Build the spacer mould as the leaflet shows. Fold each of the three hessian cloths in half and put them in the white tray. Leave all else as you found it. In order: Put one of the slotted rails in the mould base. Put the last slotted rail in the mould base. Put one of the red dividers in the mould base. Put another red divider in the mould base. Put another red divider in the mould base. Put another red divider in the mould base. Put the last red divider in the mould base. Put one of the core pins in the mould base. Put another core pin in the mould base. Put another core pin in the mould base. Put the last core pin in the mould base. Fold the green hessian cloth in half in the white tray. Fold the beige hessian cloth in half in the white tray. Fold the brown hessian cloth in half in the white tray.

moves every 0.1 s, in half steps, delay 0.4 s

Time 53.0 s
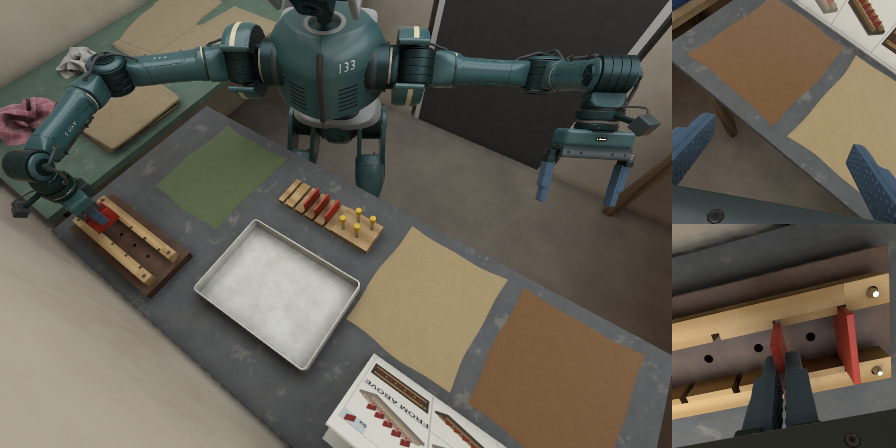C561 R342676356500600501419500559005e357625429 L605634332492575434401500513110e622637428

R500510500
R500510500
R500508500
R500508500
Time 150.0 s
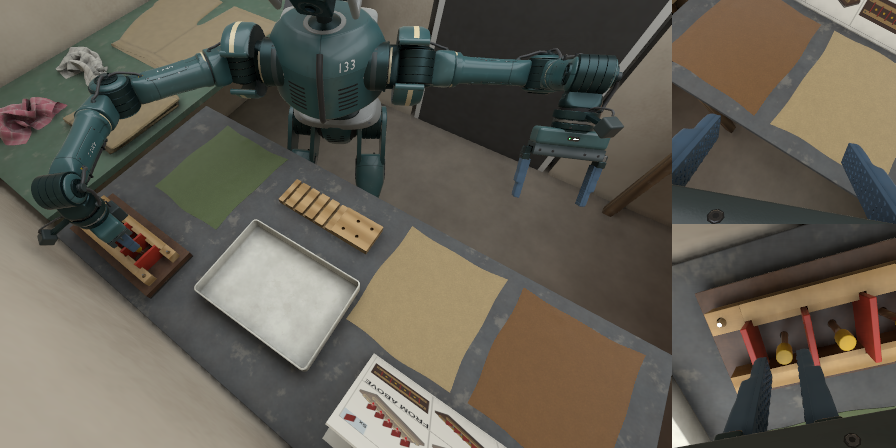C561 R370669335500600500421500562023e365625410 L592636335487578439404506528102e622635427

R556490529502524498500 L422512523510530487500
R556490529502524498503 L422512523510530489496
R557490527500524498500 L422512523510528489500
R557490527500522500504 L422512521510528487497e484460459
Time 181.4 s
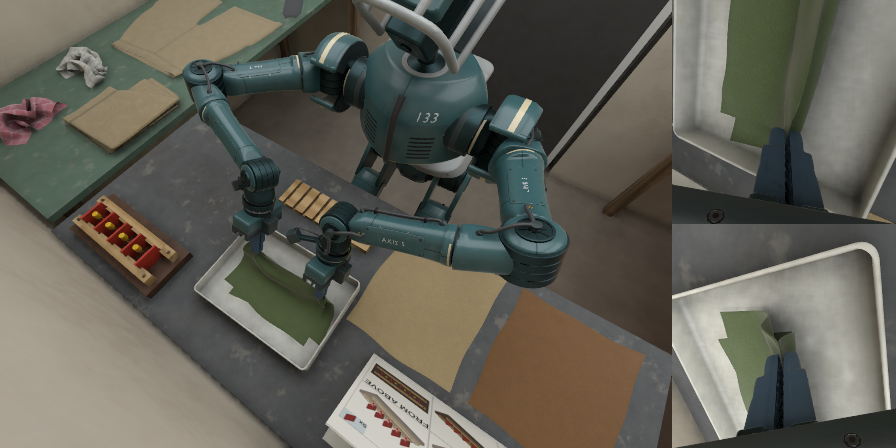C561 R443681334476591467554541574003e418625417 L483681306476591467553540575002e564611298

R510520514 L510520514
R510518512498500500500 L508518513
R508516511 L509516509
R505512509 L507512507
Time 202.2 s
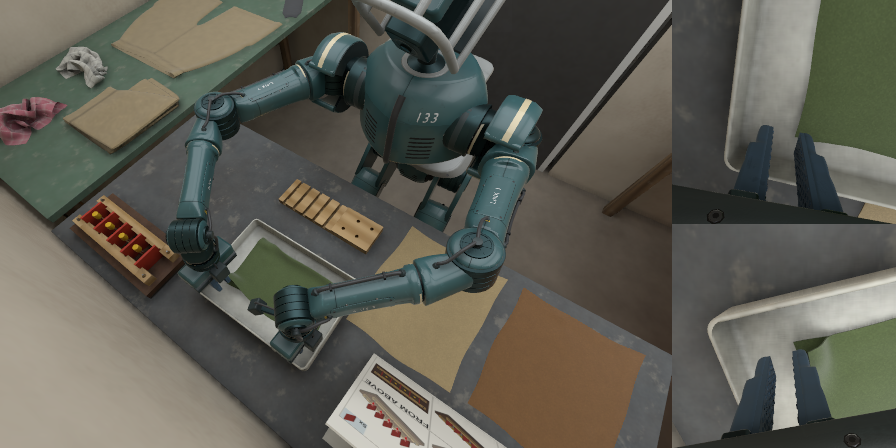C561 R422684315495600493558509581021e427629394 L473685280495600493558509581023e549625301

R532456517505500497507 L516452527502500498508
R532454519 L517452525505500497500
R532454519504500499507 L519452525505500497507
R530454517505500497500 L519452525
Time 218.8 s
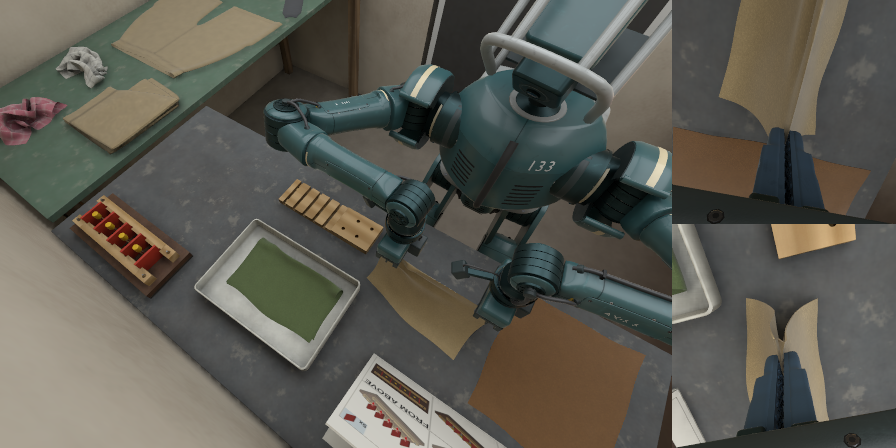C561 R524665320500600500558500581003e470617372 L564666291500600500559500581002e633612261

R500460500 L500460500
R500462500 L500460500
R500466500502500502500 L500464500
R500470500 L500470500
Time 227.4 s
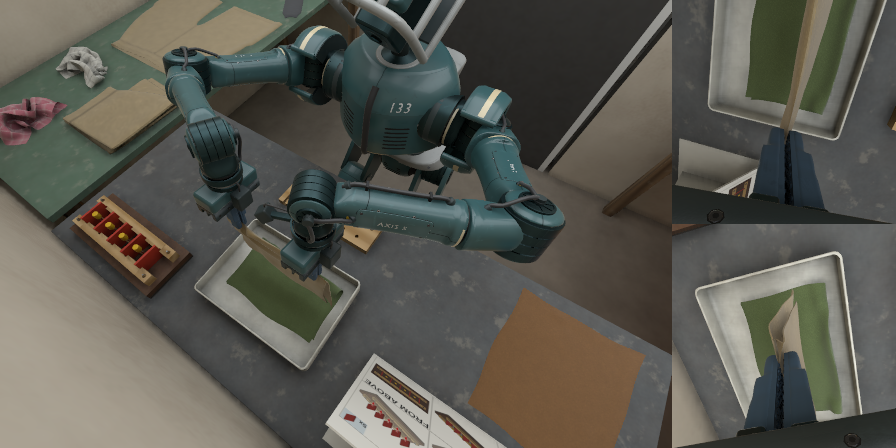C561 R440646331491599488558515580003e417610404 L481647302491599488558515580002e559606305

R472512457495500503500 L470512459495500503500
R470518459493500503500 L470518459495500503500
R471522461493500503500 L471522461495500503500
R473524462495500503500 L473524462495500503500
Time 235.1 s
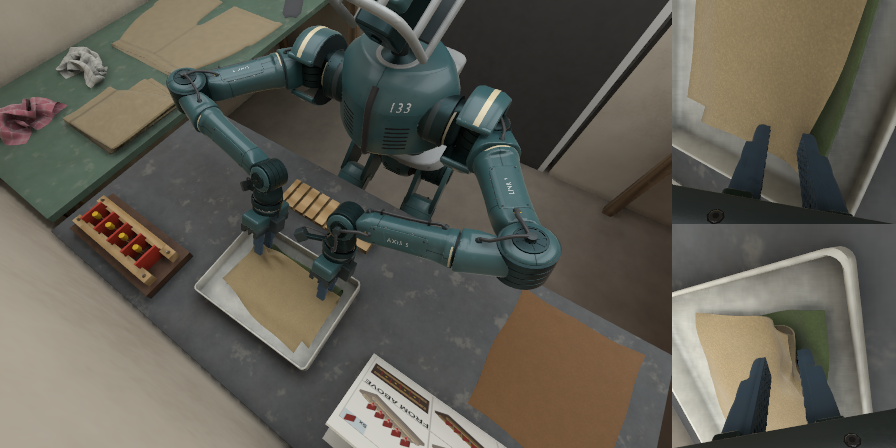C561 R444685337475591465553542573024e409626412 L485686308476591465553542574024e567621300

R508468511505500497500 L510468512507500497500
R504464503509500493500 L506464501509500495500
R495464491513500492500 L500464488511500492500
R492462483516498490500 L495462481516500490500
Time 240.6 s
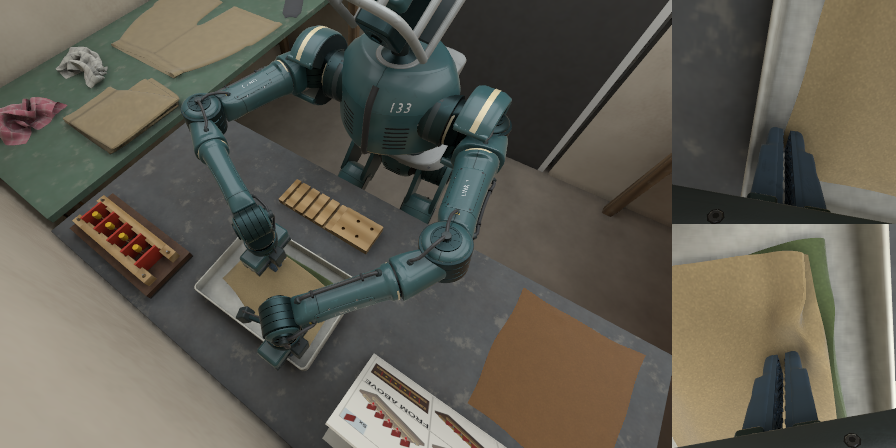C561 R452690327500600500558500581005e419630394 L466693278495600493558509581004e539630307

L502502498
R500504500 L506502499
R500504500500500500497 L508502501
L508502501
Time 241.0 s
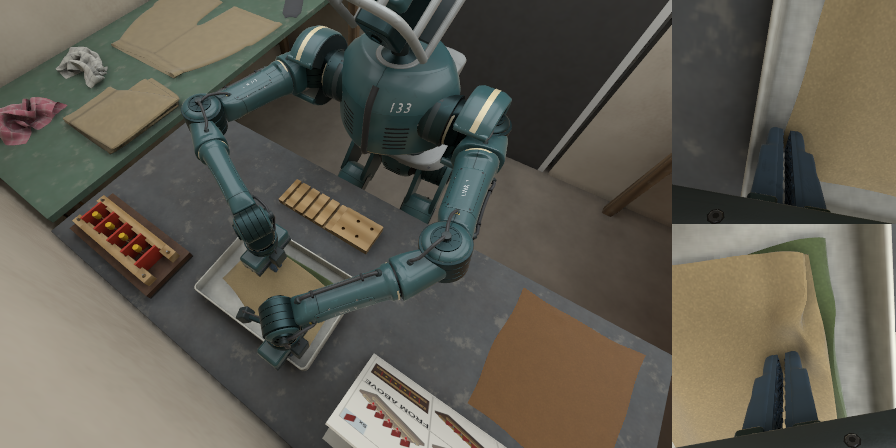C561 R452691327500600500558500581005e419630394 L466693278495600493558509581004e539630307

R500502500500500500505 L506502501
R500502500500500500507 L506502499
L506502499
L508502501
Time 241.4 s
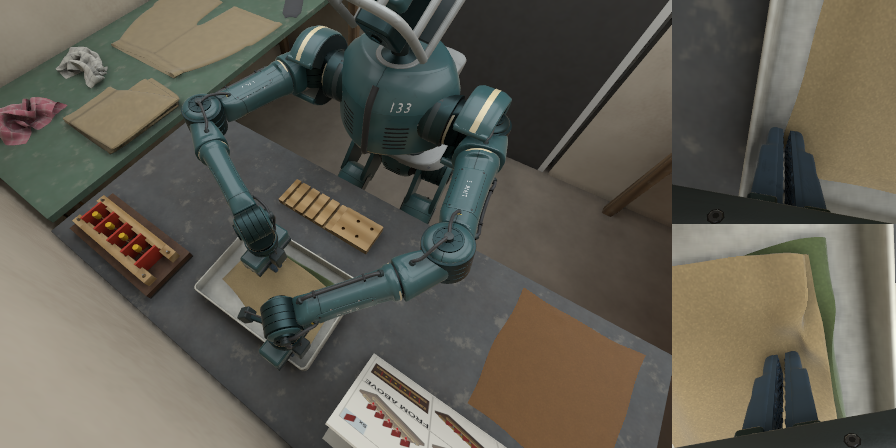C561 R452691327500600500558500581003e419630394 L467693278495600493558509581004e540629306

L508502501
L506502499
L506502499
L508502501
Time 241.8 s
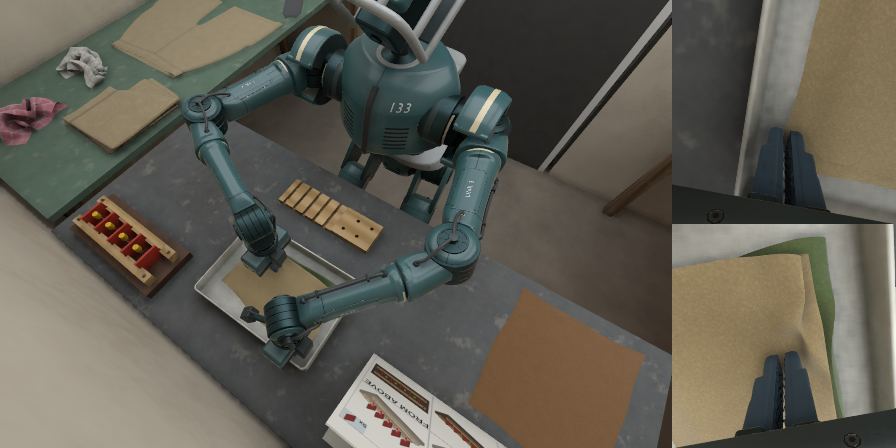C561 R452691327500600500558500581004e419630394 L468693278495600493558509581004e542629305

L508504501
L506502501
hold
hold
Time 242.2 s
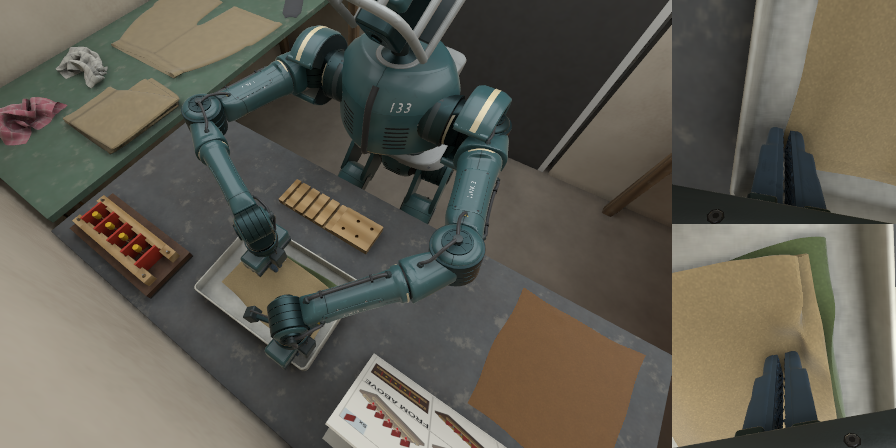C561 R452691327500600500558500581004e419630394 L470693278495600493558509581004e544629305

hold
R500494500 L500494500
R500486500 L500482500
R500472500 L500466500
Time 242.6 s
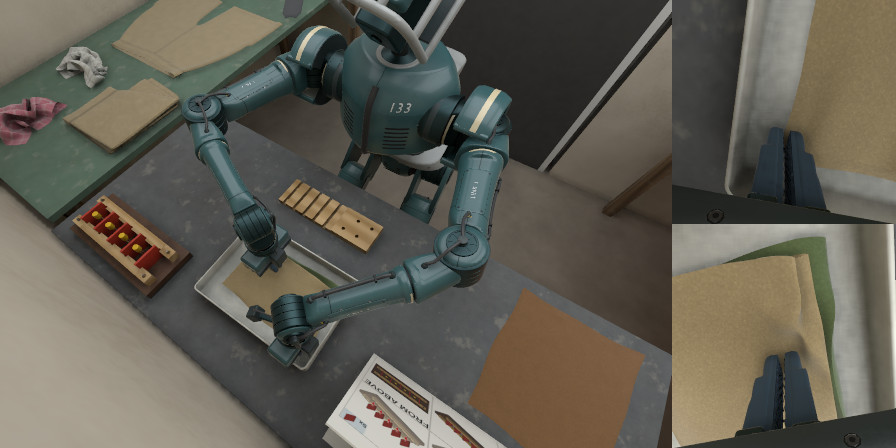C561 R452691327500600500558500581004e419630394 L471693279495600493558509581004e545629304

R498462500500500500508 L502454502500500500509
R496456499 L511448510
R494454499500500500518 L517450519502500498516
R492452501 L523452524503500496500
R488452500500500500512 L522454526503500496512
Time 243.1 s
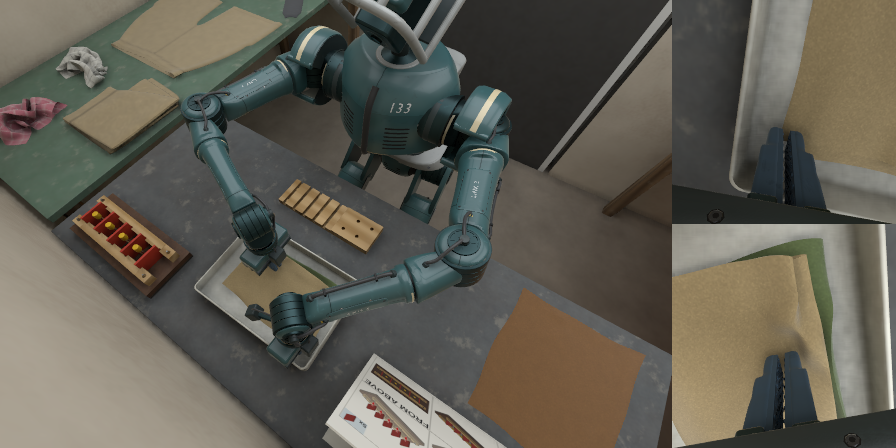C561 R452688327500600500558500581004e419629394 L471689279495600493558509581004e545627304

R488452500 L524452526505500497500e524466500
R490452499500500500513 L524452528505500497513e526470500
R488454500 L524452526e522474499
R488454500500500500513 L524452526503500496513e522474501
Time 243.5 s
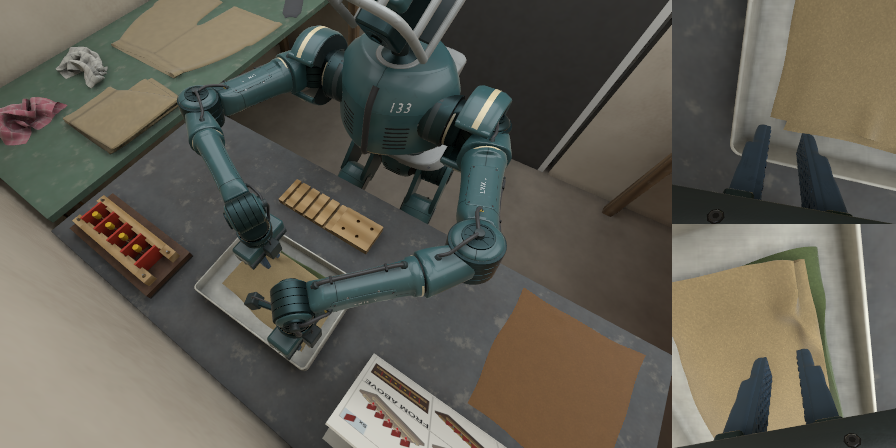C561 R451679327500600500558500581023e419624395 L474679282496600494558507581024e549622304

R488452500 L526452526505500497500
R490452501502500500510 L524454528505500497509
R490458501 L521460523504500499500
R492466499500500500503 L517466519502500498503
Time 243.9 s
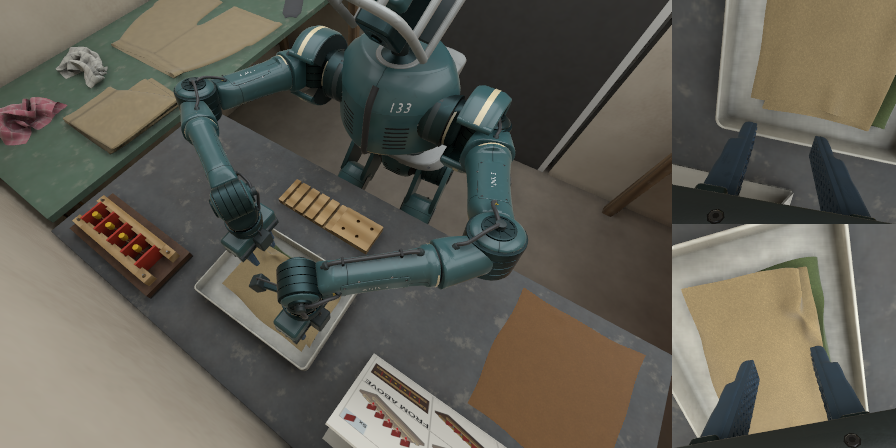C561 R449669327500600500558500581044e419620396 L479669287497600496558505581045e554616303

R494476499 L514474514502500498500
R496484499 L510482512
R496492499
hold
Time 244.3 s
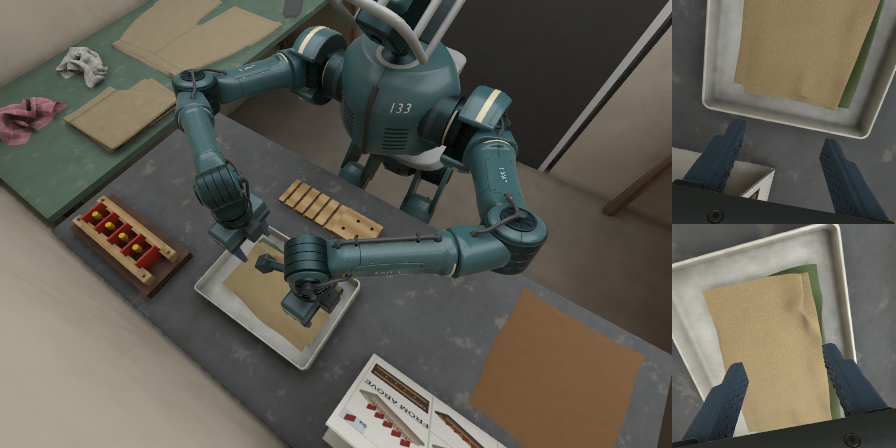C561 R447659327500600500558499581063e420616396 L484659293499600498558502581063e558612304

R500500500
hold
R502500500 L502500500
R512500504 L512500504
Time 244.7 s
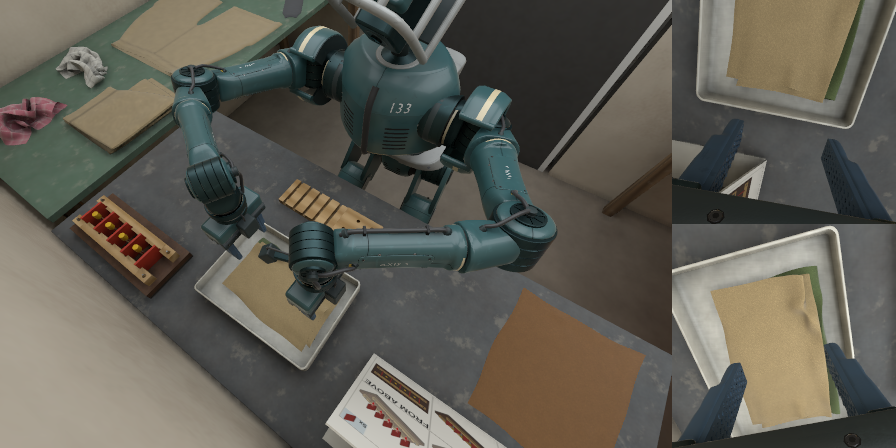C561 R446655327501600500558500581066e420614397 L486655295500600499558501581066e560610304

R525500508 L525498510
R543498512 L542498516
R556498516 L556498520
R566498520 L565498522
R569498522 L569498524e569498500
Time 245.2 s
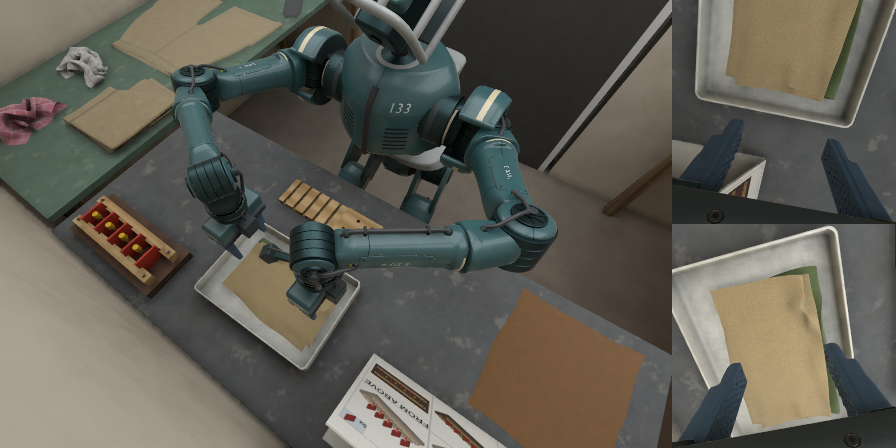C561 R447655328500600500558500581066e421614396 L488655295500600499558500581066e563610303

R571496523 L571498527502500498500e570500502
R574498521 L575496527e570500506
R572498521 L573496525
R573498523 L573498525
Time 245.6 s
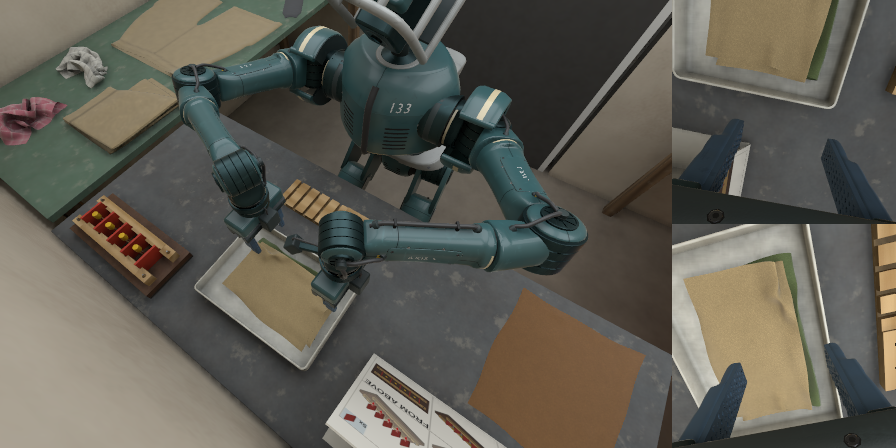C561 R457655331500600500558500581066e422613396 L498655299500600499558501581066e572611302

R571498523 L571498525
R570498521 L571498525
R564498518500500500500 L563498524
R554498516 L554498520
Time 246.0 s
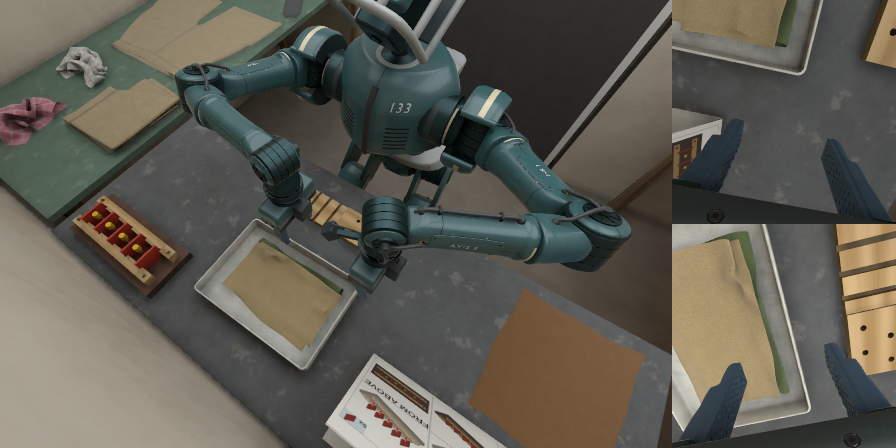C561 R472655335500600500558500581066e425611392 L513654305500600500558500581066e587611304

R539500512 L540498514
R525500508e515488492 L527500508
R512500504 L514500504
hold
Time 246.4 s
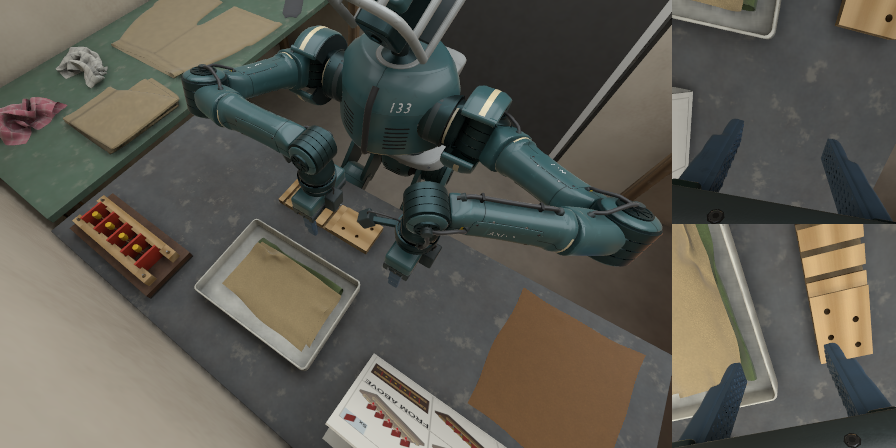C561 R488654340500600500558500581066e432608387 L529654311500600500558500581066e603615308

hold
R500500500
hold
B500502500
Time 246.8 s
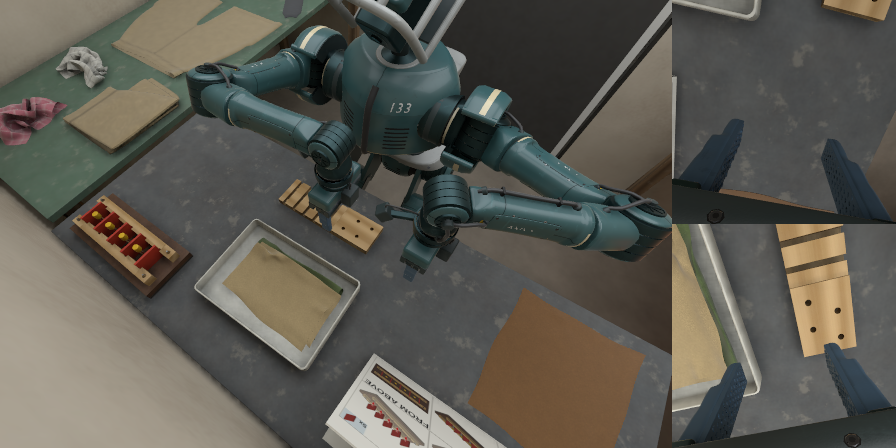C561 R493654341500600500558500581066e433607387 L534654312500600500558500581066e606616309

B500505500
B500508500
B500511500
B500514500
B500517500
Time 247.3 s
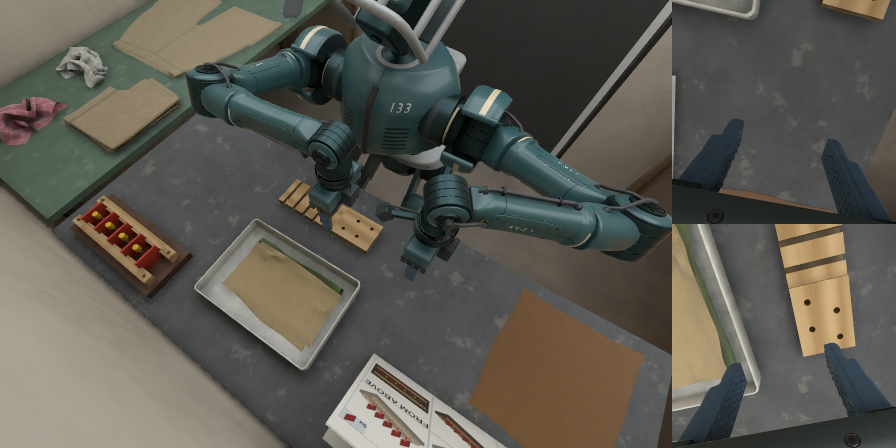C561 R493654341500600500558500581066e433607386 L534654312500600500558500581066e606616309

B500520500
B500523500
B500525500
B500527500
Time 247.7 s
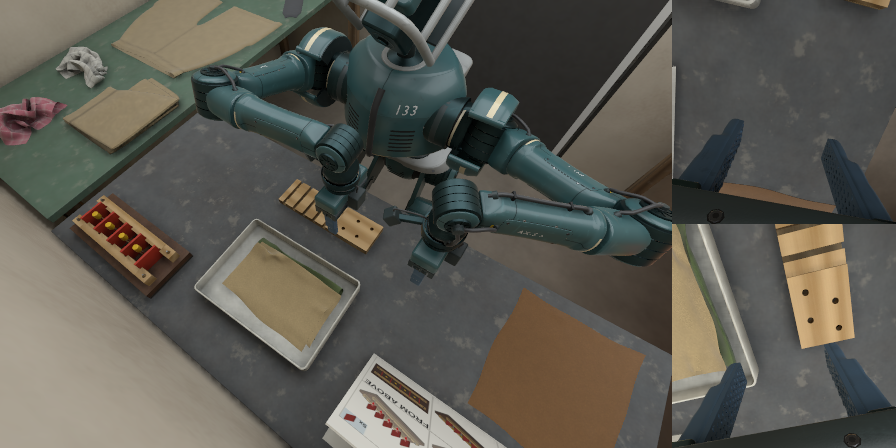C561 R496654339500600500558500581066e437607384 L537654310501600500558500581066e610616306

B499530500
B499532499
B500535499
B500536500
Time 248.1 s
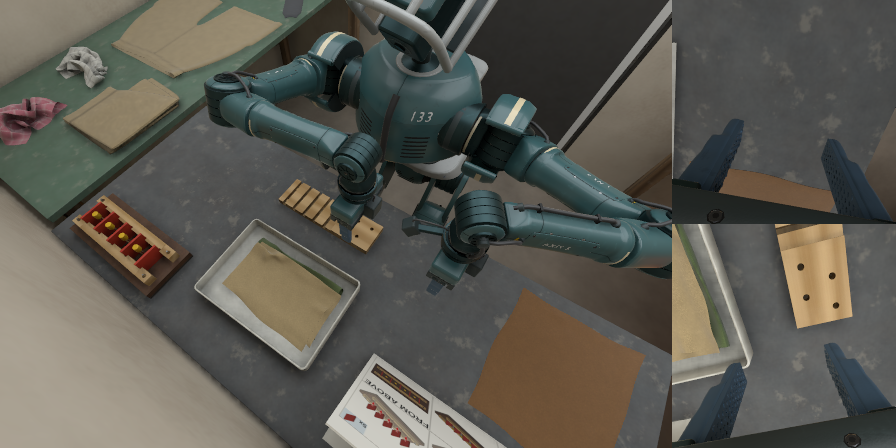C561 R505654333500600500558500581066e447607377 L546654303500600500558500581066e620616299

B500538500
B500539500
B500540500
B499540500
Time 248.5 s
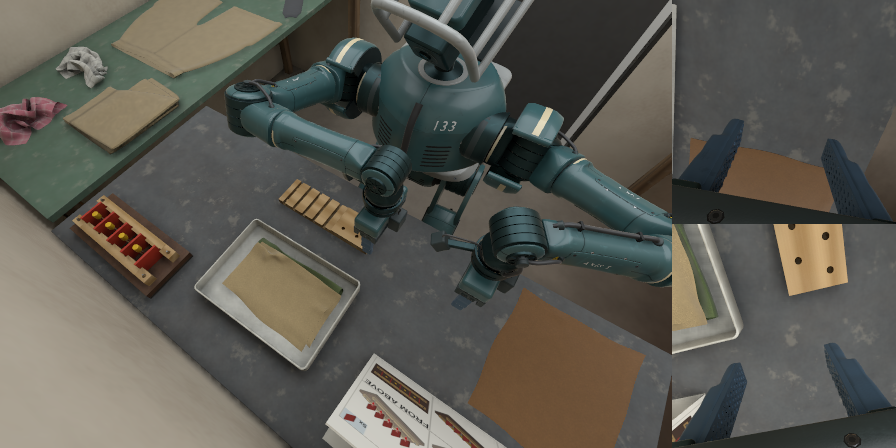C561 R515654326500600500559500581066e455607371 L555654297500600500559500581066e628616293

B499541500
B500541500
B500541500
B500541499
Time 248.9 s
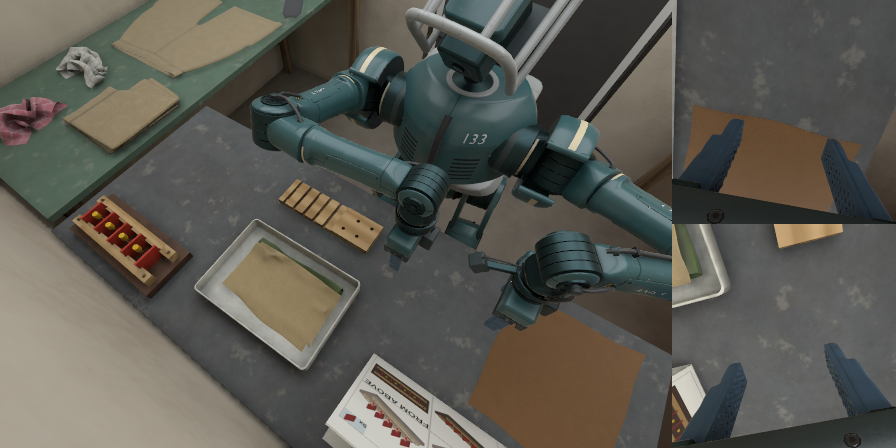C561 R530654315500600500559500581066e472607360 L570654286500600500559500581066e645616282

B500541499
B500540500
B499538500
B499537500
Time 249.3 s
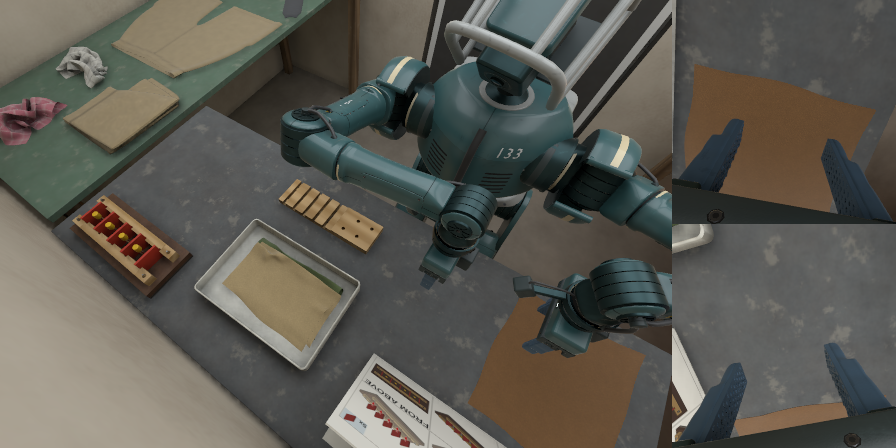C561 R544654305500600500559500581066e486607350 L584654276500600500559500581066e659616272

B500536500
B500534500
B500532500
B500530499
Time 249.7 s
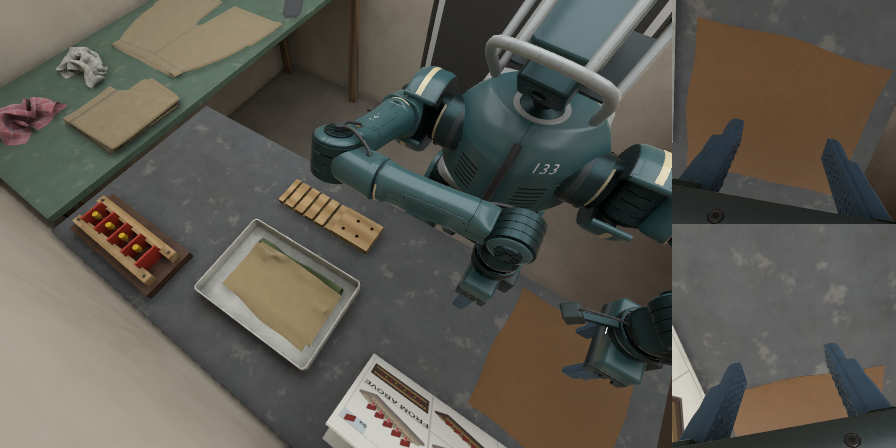C561 R555654297500600500559500581066e496607343 L596654268500600500559500581066e669616264

B500528500
B500525500
B500523500
B500520500
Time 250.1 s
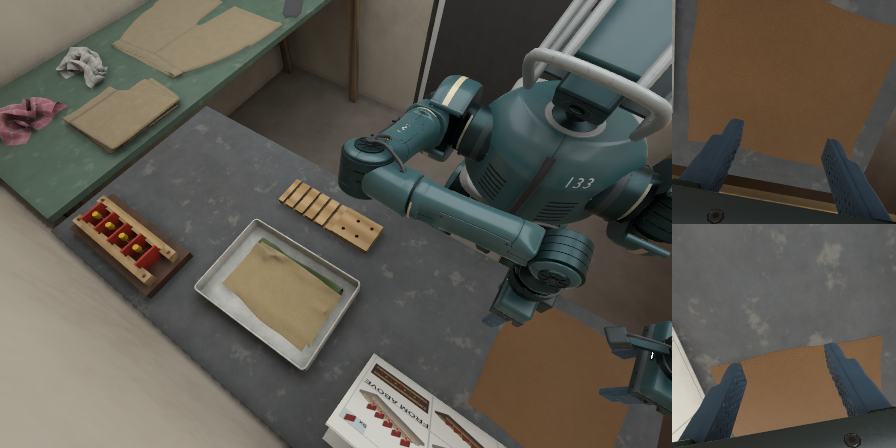C561 R567654289500600500559500581066e508607334 L608654260500600500559500581066e681616256

B499517500
B499514500
B500510500
B500507500
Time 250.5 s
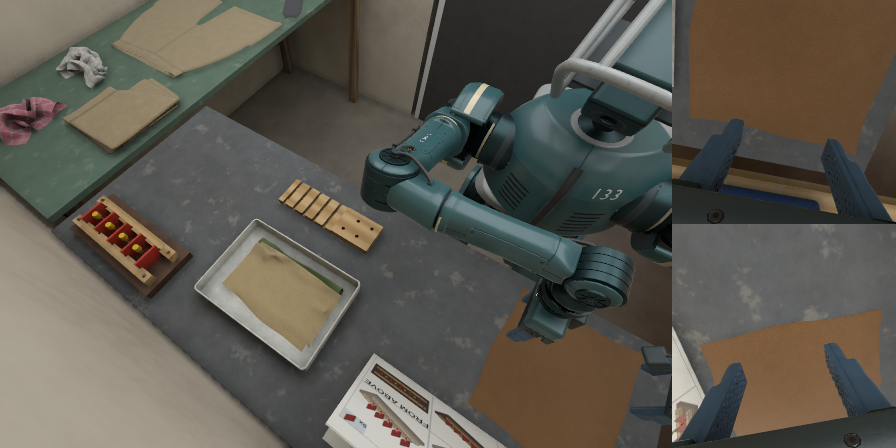C561 R576654283500600500559500581066e517607328 L616654253500600500559500581066e689616250

B500504500
hold
hold
hold
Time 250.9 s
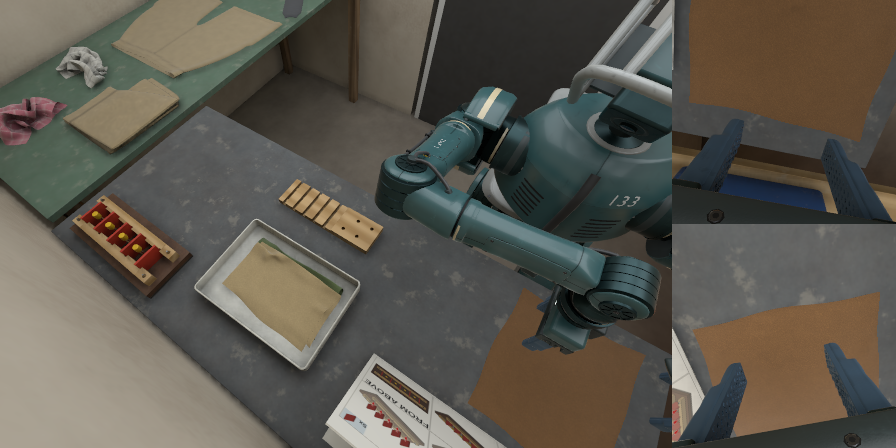C561 R581654279500600500559500581066e522607325 L622654250500600500559500581066e694616246

R500510500 L500512500
R502524498 L502524498
R503542496 L503542496
R505552497 L503554494
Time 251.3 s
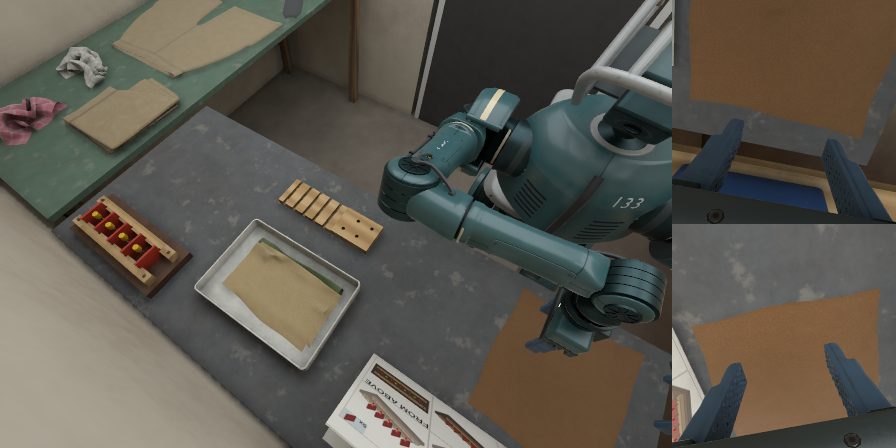C561 R582654279500600500559500581066e522607324 L622654249500600500559500581066e695616246

R505562497 L503564494
R505566497 L503568494
R505566497 L503570494
R503566494 L505568495
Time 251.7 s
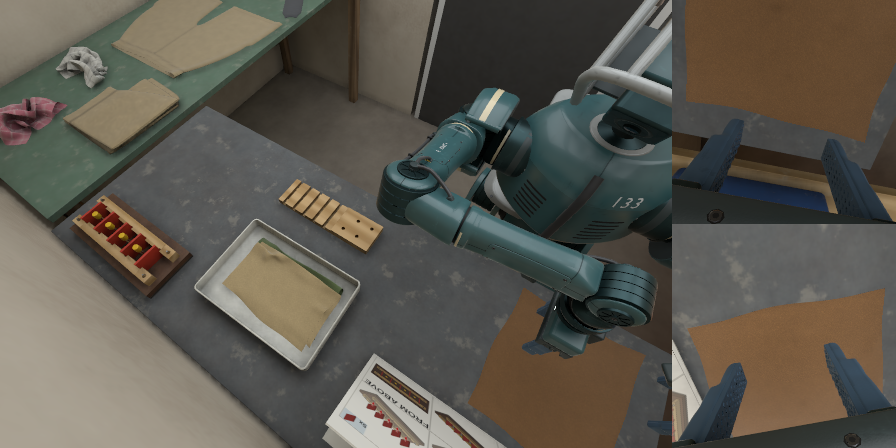C561 R582660278500600500559500581066e522610323 L623660249501600500559499581066e696619246

R503568494 L505570495
R505568497 L503568494e504516501
R505560497 L503562494e502512500
R505550497 L503552496500498500500
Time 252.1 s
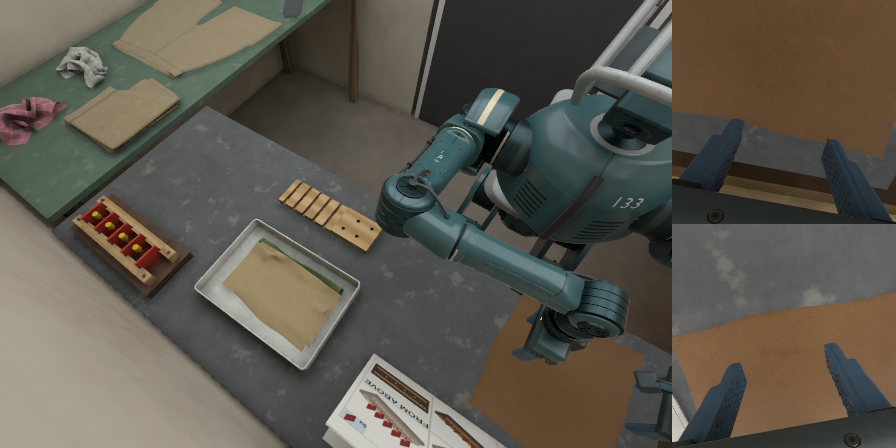C561 R583672278500600500559500581066e522616321 L623672248501600500559499581066e698623246

R503536496 L502538498
R502524498 L502526498
R500512500
R500504500
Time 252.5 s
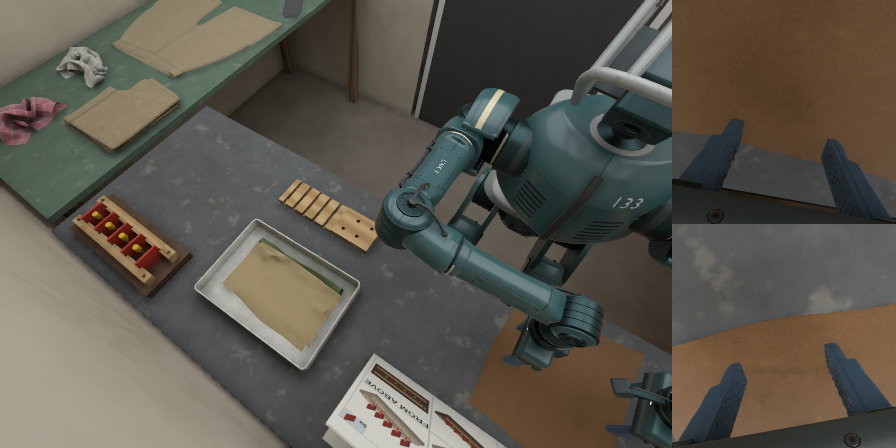C561 R584686277500600500559500581066e522623319 L624686247501600500559499581066e699627246

L500500500
hold
hold
R500502500 L500502500
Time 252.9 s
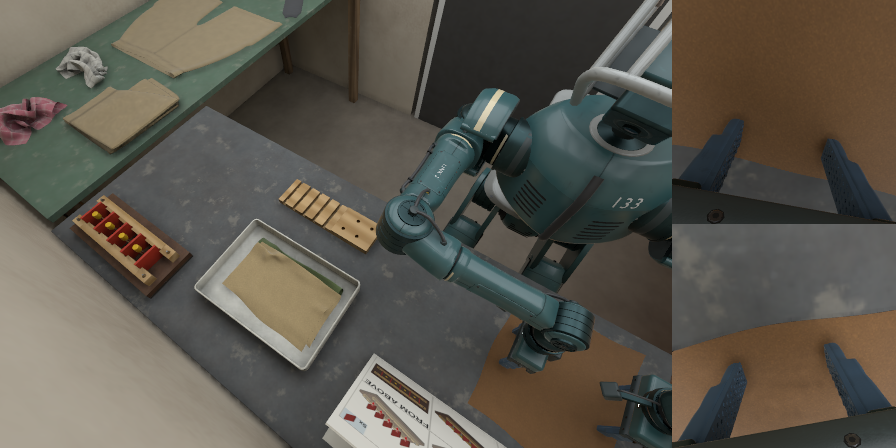C561 R584691276500600500559500581066e523626318 L624692247501600501558499581066e699629246

R500506500 L500504500
R500508500 L500508500
R500508500 L500508500
R500508500 L500506500
R500508500 L500506500
R500508500 L500508500
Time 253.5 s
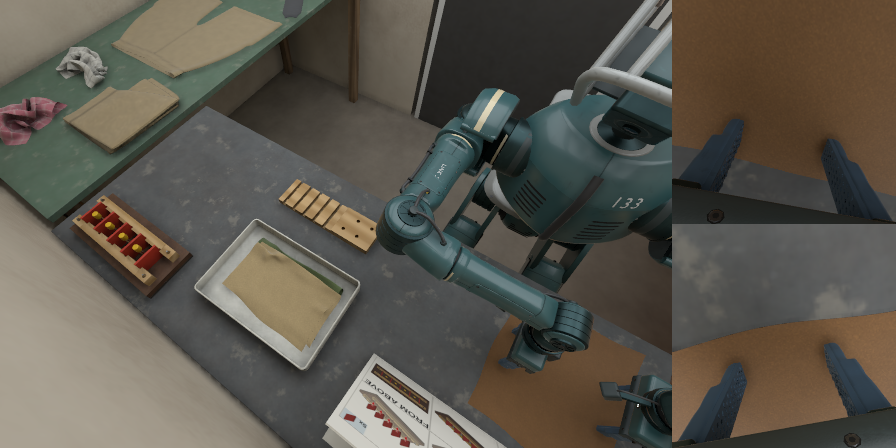C561 R584692276500600500559500581066e523626318 L624693247501600500558499581066e699629246

R500510500502498498500 L500508500
R500508500
hold
hold
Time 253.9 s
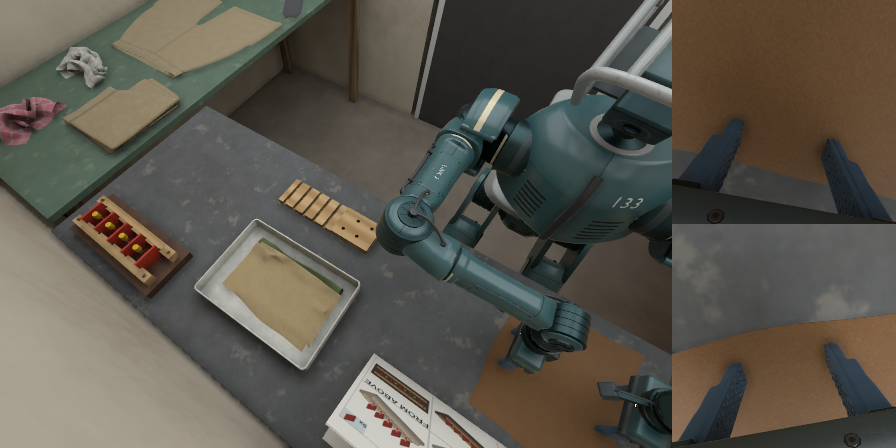C561 R584693276500600499559501581066e523627318 L624694247501600500558500581066e699630246

hold
L500506500
R500506500
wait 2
R500506500500500500500
hold
R500508500500500500500
hold
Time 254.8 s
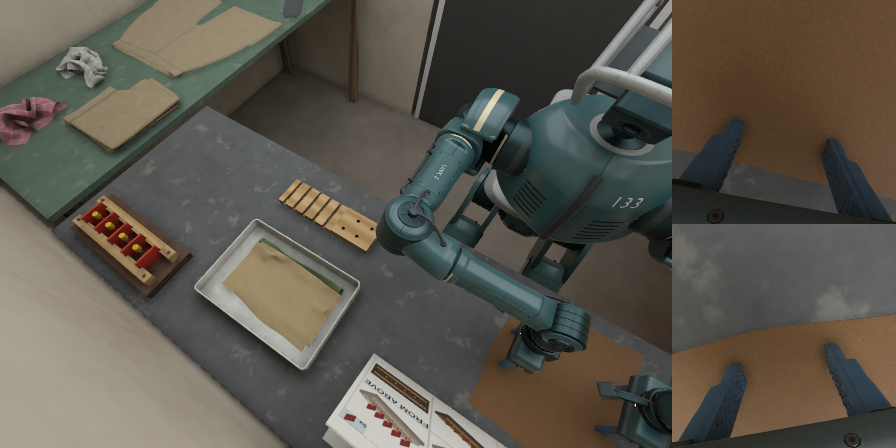C561 R584693276500600500558500581066e523627318 L624694247501600500558499581066e699630245

hold
R500506500
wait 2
R500506500500500500490 L500506500500500500490
R500508500500500500490 L500506500500500500490
R500508500500500500490 L500506500502500500490
R500508500500500500490
R498506500500500500490 L500508500
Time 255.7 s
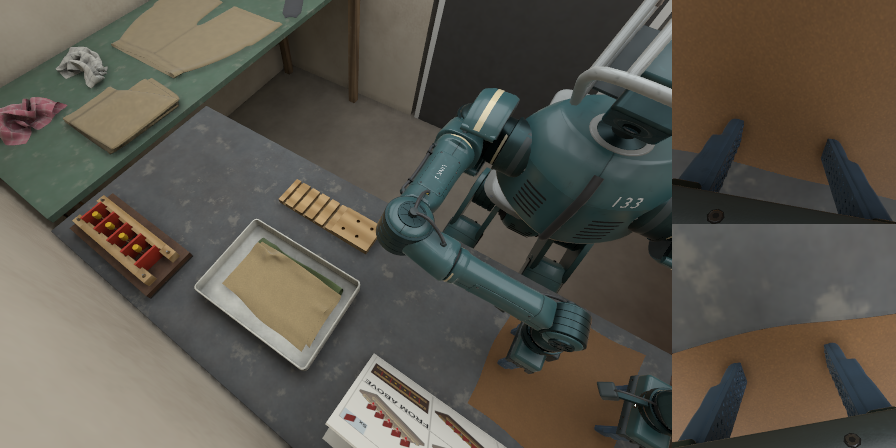C561 R584693276500600499558501581066e523627318 L624694247501600500558499581066e699630245

R498506500500500500490 L500508500500500500500
R498508500500500500490 L500506500500500500490
R498508500500500500490 L500506500500500500490
R498508500500500500490 L500506500500500500490
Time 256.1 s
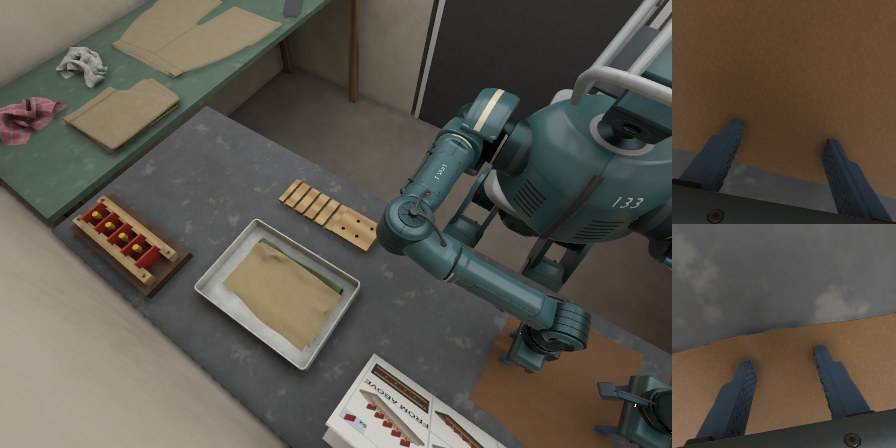C561 R584693276500600499558501581048e523627318 L624694247501600500558499581066e699630245

R498508498500500500490 L500508498500500500490
R498508498500500500490 L500506498502500500490
R498506500500500500490 L500506498502500500490
R498508500500500500492 L500508500500500500490
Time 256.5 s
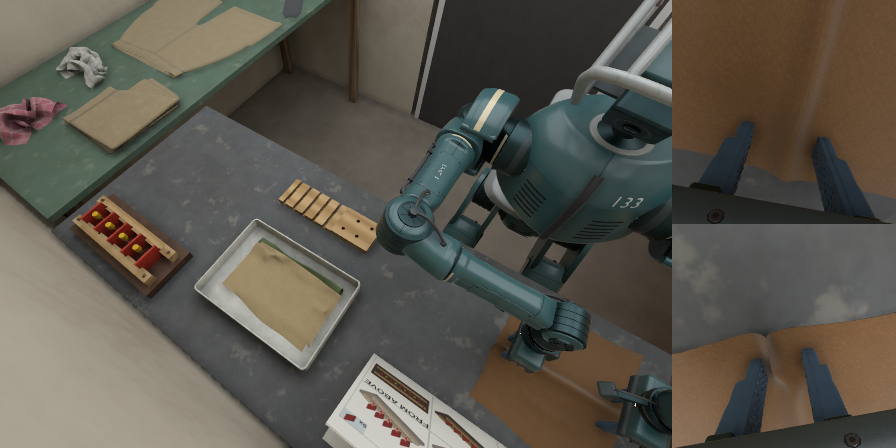C561 R584693276500600499558501581026e523627318 L624694247501600500558499581045e699630245

R500508502500500500495 L502508500500500500490
L502506500500500500490
L500506500500500500490
L500506500500500500491
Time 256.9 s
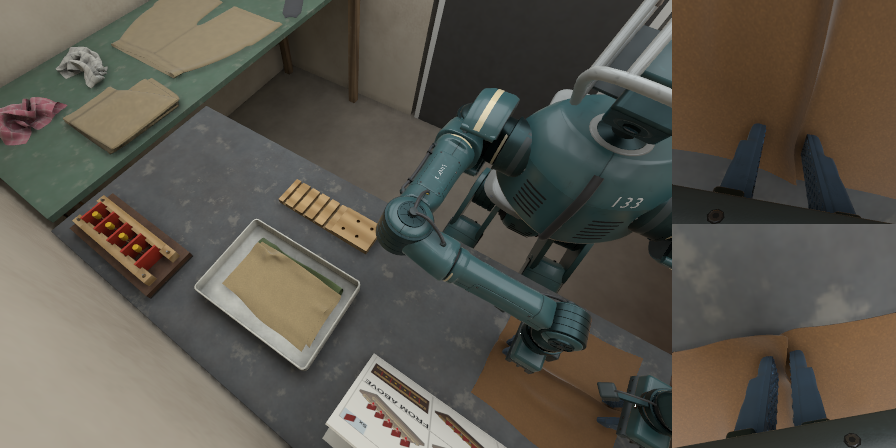C561 R584693276500600499559501581010e523627318 L624694246500600501558499581029e699630245

L500508500502500500494
hold
L500506498500500500500
hold
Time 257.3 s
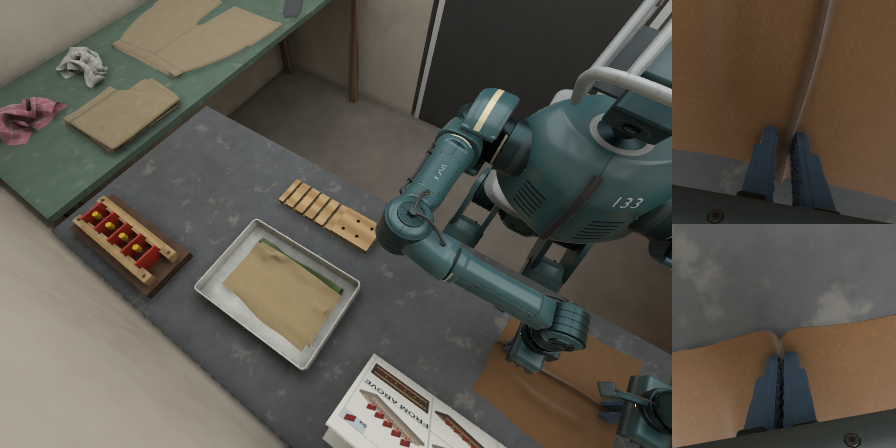C561 R584693276500600498559501581003e523627318 L624694247500600500558500581009e699630245

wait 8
L498508498
hold
hold
R500510502 L498506498
hold
hold
R500508502502500500500
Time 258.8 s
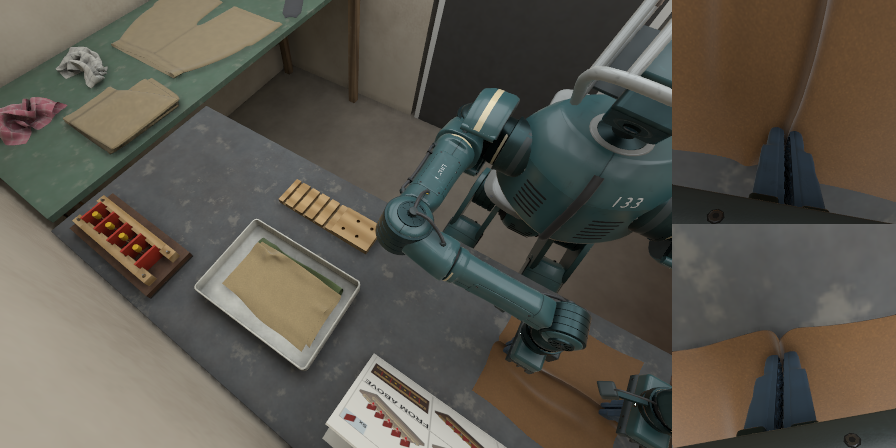C561 R584693276500600498558502581003e523627318 L625694247501600500558499581003e699630245

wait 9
R500510502
hold
R500508502
L498508498
hold
L498506498
hold
hold
hold
R500502502 L498500498
R500494502 L500492498
R500482502 L500480498
R500470502 L500468500
R500462500 L500462500
R500460500 L500460500
R500460500 L500460500
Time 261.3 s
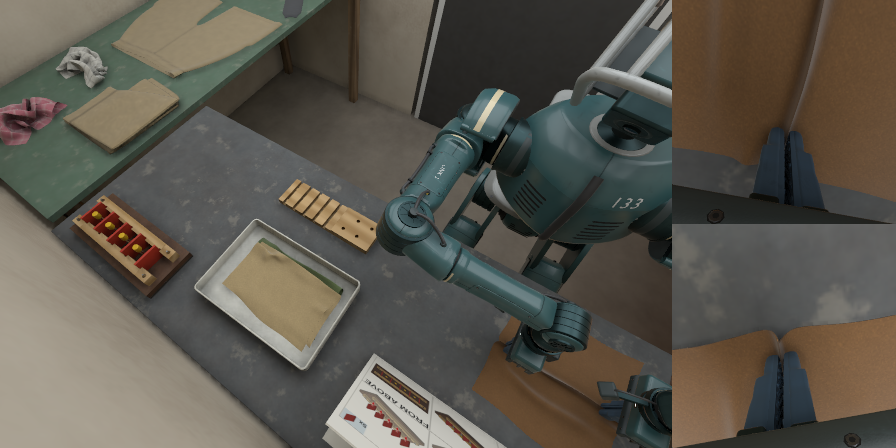C561 R584692276500600499558501581003e523626318 L624693247501600501558499581003e699629246

R498460500 L500460500
R498458500 L500458500
R500458500502500500500 L500458500
R500460500 L500458500
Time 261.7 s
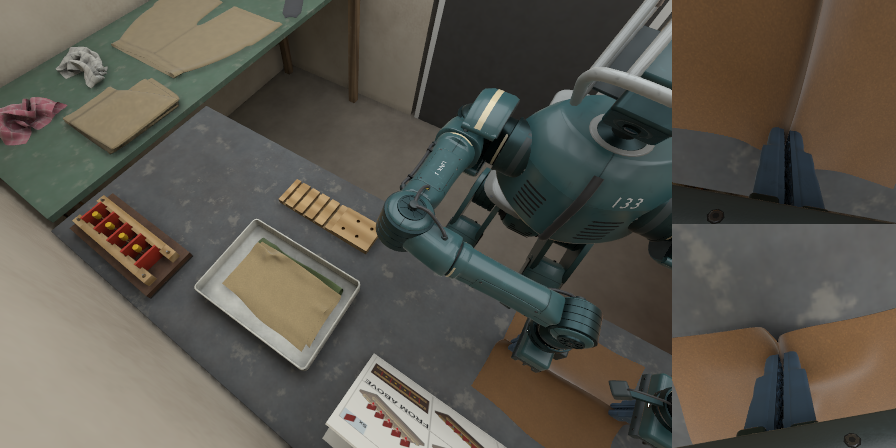C561 R584684276500600499558501581003e523622319 L624685247500600500558500581003e699627246

R500462500 L500460500
R500460500 L500460500
R500458500 L500460500e500478502
R500458500 L500460500e500480502
